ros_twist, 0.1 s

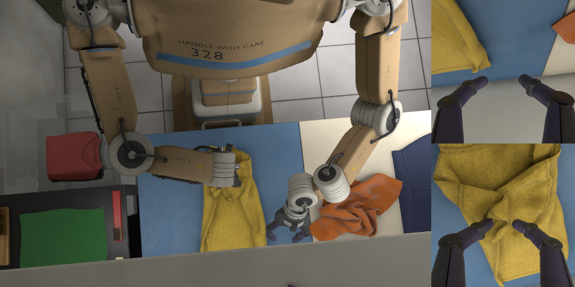R 378 -42 867, 16 3 -99, 36 93 9, 27, tips 0 -22 146, 0 21 147. L 555 119 915, 58 -9 -81, 16 99 0, 44, tips 0 31 146, 0 -30 147. Base. Camera 395 -70 1972, -12 1 -99, 8 100 0

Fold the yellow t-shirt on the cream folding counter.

right_twist: {linear: {x: 0.006, y: -0.003, z: 0.076}, angular: {x: 0.00, y: 0.00, z: 0.00}}
right_gripper: {position: 0.036}
right_thumb: {thumb_x: 0.000, thumb_y: -0.010, thumb_z: 0.002}
right_index: {index_x: 0.000, index_y: 0.000, index_z: 0.000}
left_twist: {linear: {x: 0.000, y: 0.000, z: 0.000}, angular: {x: 0.00, y: 0.00, z: 0.00}}
left_gripper: {position: 0.044}
left_thumb: {thumb_x: 0.000, thumb_y: 0.000, thumb_z: 0.000}
left_index: {index_x: 0.000, index_y: 0.000, index_z: 0.000}
cmd_vel: {linear: {x: 0.000, y: 0.000}, angular: {z: 0.00}}
